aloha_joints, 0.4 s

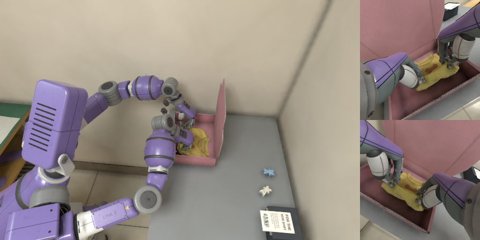R joints 122 -2 -67 72 48 -97 85, 616 124 84, -6 23 -97, 95 -28 -13, 0, tips 18 44 122, 23 60 126, 5 57 125, -13 51 122. L joints 129 45 -78 71 97 -72 4, 653 213 86, -20 -13 -97, -89 43 12, 0, tips 19 -43 123, 21 -58 127, 6 -55 126, -12 -48 122. Torso joints 242. Base. Camera 416 -528 1002, 19 64 -74, 96 -27 1
[2.255, 0.789, -1.367, 1.241, 1.695, -1.265, 0.070, 0.00, 0.019, -0.043, 0.123, 0.021, -0.058, 0.127, 0.006, -0.055, 0.126, -0.012, -0.048, 0.122, 2.129, -0.035, -1.175, 1.265, 0.834, -1.686, 1.482, 0.00, 0.018, 0.044, 0.122, 0.023, 0.060, 0.126, 0.005, 0.057, 0.125, -0.013, 0.051, 0.122, 0.242, 0.000, 0.000, 0.000]

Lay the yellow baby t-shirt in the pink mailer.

[2.259, 0.757, -1.395, 1.195, 1.700, -1.335, 0.069, 0.00, 0.021, -0.078, 0.102, 0.019, -0.030, 0.113, 0.005, -0.042, 0.119, -0.012, -0.048, 0.122, 2.142, -0.023, -1.216, 1.236, 0.948, -1.651, 1.502, 0.00, 0.021, 0.078, 0.102, 0.019, 0.033, 0.114, 0.005, 0.044, 0.119, -0.013, 0.051, 0.122, 0.242, 0.000, 0.000, 0.000]
